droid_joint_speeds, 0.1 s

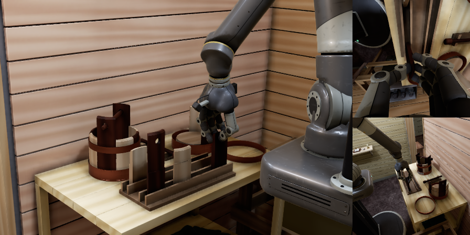R joints 37 11 39 136 -47 41 28, 443 -63 140, 10 -23 -97, 98 -12 13, 2, tips 0 -10 172, 30 11 175, 0 15 178, -30 11 175. Torso joints 805. Base. Camera -373 1008 630, 65 -69 -31, -73 -69 2

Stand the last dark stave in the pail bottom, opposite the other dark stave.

[-0.02, 0.07, 0.01, -0.40, 0.07, 0.36, -0.41, 1.00, 0.000, 0.000, 0.000, 0.000, 0.000, 0.000, 0.000, 0.000, 0.000, 0.000, 0.000, 0.000, -0.001, 0.000, 0.000, 0.00]
